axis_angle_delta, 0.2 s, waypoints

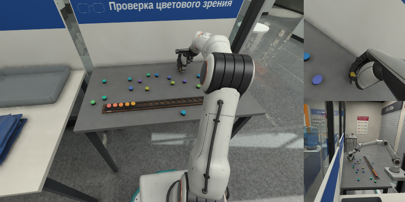R 799 -153 27, 4 0 -100, 100 0 4, 15, tips 21 47 177, 34 83 178, 9 84 178, -14 57 89, -30 57 80. Base. Camera 21 147 564, 67 -8 -74, -11 -99 0

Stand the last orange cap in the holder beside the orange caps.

position: 0.0 0.0 0.0; gripper: 0.0; thumb: 0.1 0.9 -0.2; index: -0.1 -0.5 -0.2; middle: 0.0 -0.5 -0.2; ring: 0.0 0.0 -0.4; little: 0.0 0.1 -0.3
base: 0.0 0.0 0.0
